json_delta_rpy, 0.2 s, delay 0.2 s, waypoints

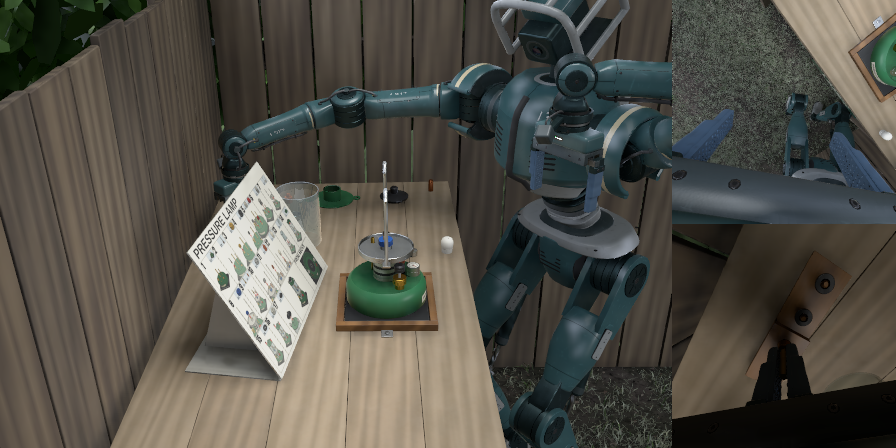R 575 -511 46, 1 0 -100, -98 -19 0, 8. L 315 273 332, 0 0 -100, 0 -100 0, 110. Base. Camera 1272 1048 881, -48 -75 -45, -83 55 -4

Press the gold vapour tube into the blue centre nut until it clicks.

{"right": {"position": {"x": -1.7, "y": 8.0, "z": 95.2}, "rotation": {"roll": 0.1, "pitch": 0.4, "yaw": -0.3}, "grip": 0.00}, "left": {"position": {"x": -0.5, "y": 0.2, "z": 0.6}}, "base": {"forward": -0.2, "left": -0.4, "turn_left": 0.0}}
